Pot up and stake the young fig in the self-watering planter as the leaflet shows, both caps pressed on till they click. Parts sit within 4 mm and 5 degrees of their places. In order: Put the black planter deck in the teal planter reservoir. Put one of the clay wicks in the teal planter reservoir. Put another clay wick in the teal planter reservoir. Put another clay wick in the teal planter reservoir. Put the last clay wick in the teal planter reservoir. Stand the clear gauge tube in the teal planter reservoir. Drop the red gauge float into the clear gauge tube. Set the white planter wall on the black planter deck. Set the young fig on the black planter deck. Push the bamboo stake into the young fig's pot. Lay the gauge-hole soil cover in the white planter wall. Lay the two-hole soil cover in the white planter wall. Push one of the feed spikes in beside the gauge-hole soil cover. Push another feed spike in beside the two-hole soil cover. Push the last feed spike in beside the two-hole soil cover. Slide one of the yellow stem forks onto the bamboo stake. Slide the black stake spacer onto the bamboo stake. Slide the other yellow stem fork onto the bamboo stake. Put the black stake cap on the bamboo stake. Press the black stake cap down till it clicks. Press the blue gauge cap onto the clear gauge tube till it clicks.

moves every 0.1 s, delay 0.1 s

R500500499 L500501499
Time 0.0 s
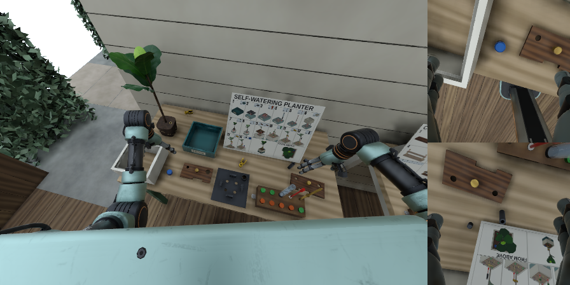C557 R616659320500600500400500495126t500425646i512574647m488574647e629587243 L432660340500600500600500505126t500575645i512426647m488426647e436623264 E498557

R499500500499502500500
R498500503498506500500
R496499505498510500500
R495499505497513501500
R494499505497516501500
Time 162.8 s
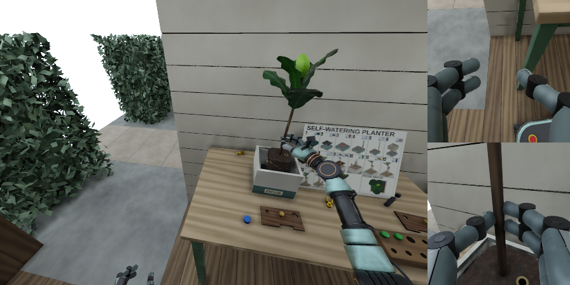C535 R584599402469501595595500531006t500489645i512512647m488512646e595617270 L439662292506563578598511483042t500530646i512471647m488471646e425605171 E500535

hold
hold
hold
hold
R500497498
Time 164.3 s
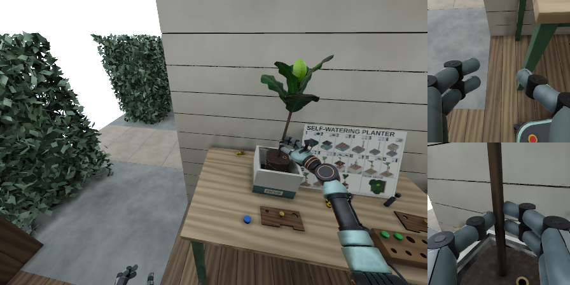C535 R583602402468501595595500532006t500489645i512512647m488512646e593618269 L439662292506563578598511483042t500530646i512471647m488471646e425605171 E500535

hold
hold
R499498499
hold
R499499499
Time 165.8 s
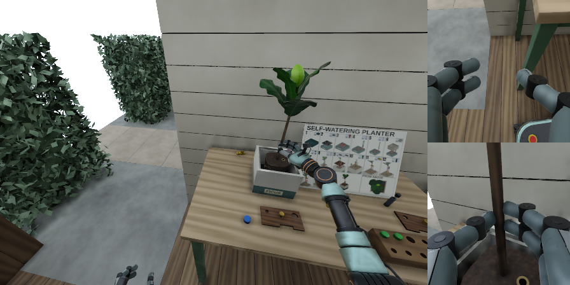C535 R583607402467501595595500533006t500489645i512512647m488512646e592619269 L439662292506563578598511483042t500530646i512471647m488471646e425605171 E500535

R499502499
R499505499
R499507499
R500506498
R500503498
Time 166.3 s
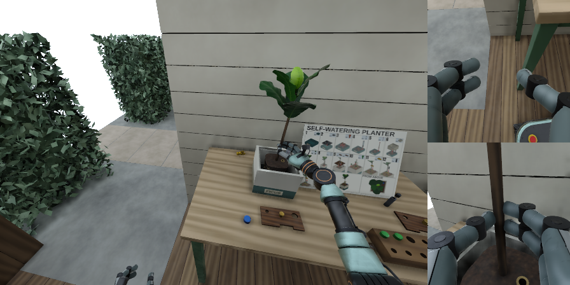C535 R583609403467501595595500533006t500489645i512512647m488512646e592619269 L439662292506563578598511483042t500530646i512471647m488471646e425605171 E500535

hold
hold
R499500499t500511495i500490496m500491496
R499499498t500499500i500499500m500499500
Rt500499500i500501500m500501500
R501499497t500498500i500503500m500503500
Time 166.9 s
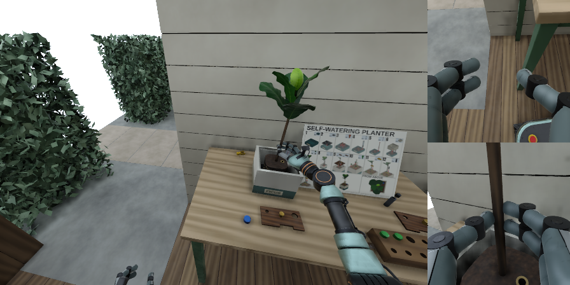C535 R583609402467501595595500533009t500487645i512512647m488513646e592619269 L439662292506563578598511483042t500530646i512471647m488471646e425605171 E500535

R502501492t500497500i500504500m500504500
R504502485t500492500i500508500m500508500
R506502480t500490500i500510499m500509500
R508502479i500507499
R511504481500502500500i500504500
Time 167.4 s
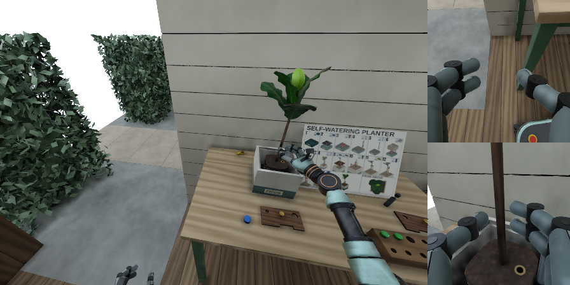C535 R585609396468501595595500532027t500478645i512522646m488522646e595620264 L439663292506563578598511483042t500530646i512471647m488471646e425605171 E500535

R516506484500504500500
R523509487501507500500
R531511489502510501500
R539513490502513501500
R545515489502515501500
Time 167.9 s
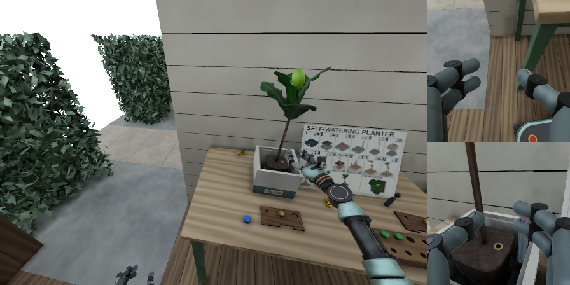C535 R597613389479500598598500521032t500475645i512524647m488524646e603620254 L439662292506563578598511483042t500530646i512471647m488471646e425605171 E500535

R546514488502516501500
R545510488503517500500
R540499491505517500500
R537492493507517500500
R536497490505516501500
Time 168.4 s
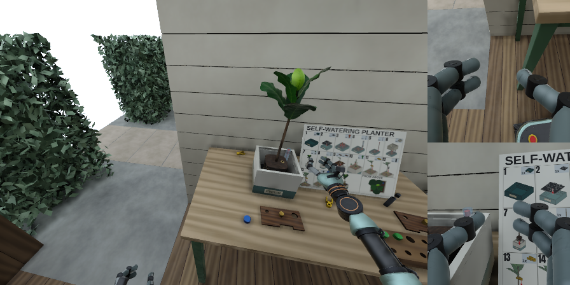C535 R620616384508493599600501492032t500475645i512524647m488524646e608618247 L439662293506563578598511483042t500530646i512471647m488471646e425605171 E500535

R539508485502516501500
R543515480500517501500
R545515478499517501500
R544514476499518501500
R544511474499519501500
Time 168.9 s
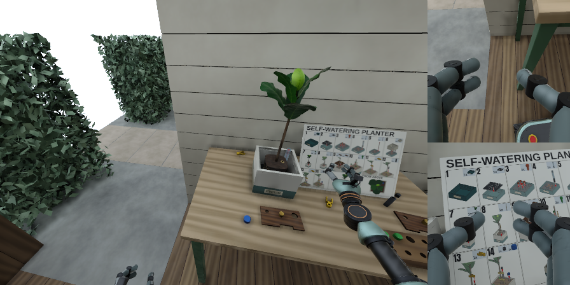C535 R643620375536492593593503464032t500475645i512524647m488524646e611616243 L439662292506563578598511483042t500530646i512471647m488471646e425605171 E500535

R543510472499519501500
R542509471500519501500
R539509470500519501500
R537509469499520502500
R535509467498520501500
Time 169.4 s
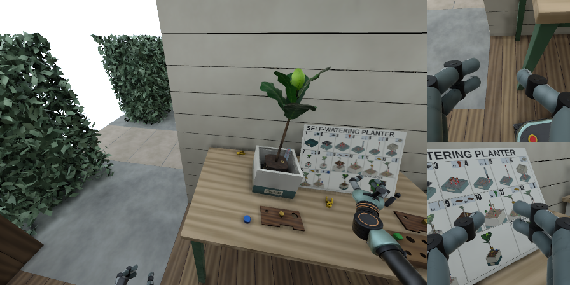C535 R665625360565494576576504435032t500475645i512524647m488524646e614613239 L439662292506563578598511483042t500530646i512471647m488471646e425605171 E500535

R534509465498520501500
R531508464498519501500
R530508462498519502500
R528507462498519502500
R526507461498519501500
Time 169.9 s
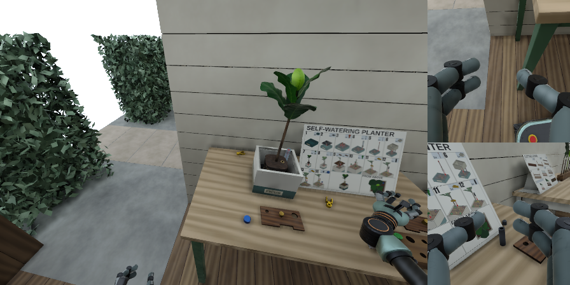C535 R683629340587498550550503413032t500475645i512524647m488524646e617611236 L439662293506563578598511483042t500530646i512471647m488471646e425605171 E500535

R524507461498519501500
R522506462498519501500
R519504465498517501500
R516503470499515501500
R516502475500512501500
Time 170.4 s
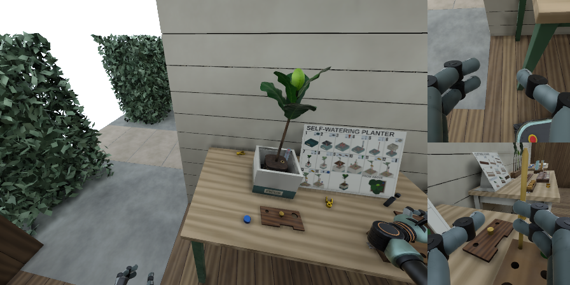C535 R695632320598501520520500402032t500475645i512524647m488524646e620608235 L439662292506563578598511483042t500530646i512471647m488471646e425605171 E500535

R517501481500509500500
R517501490499505500500
R516501498500502500500
R510500501
hold
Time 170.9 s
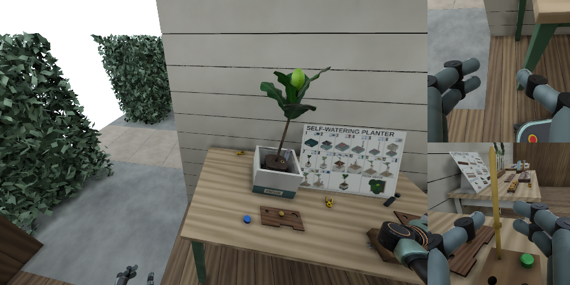C535 R704632314600502509509500400032t500475645i512524647m488524646e621607237 L439662293506563578598511483042t500530646i512471647m488471646e425605171 E500535

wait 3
R500501500
R500502501
hold
R499502501
hold
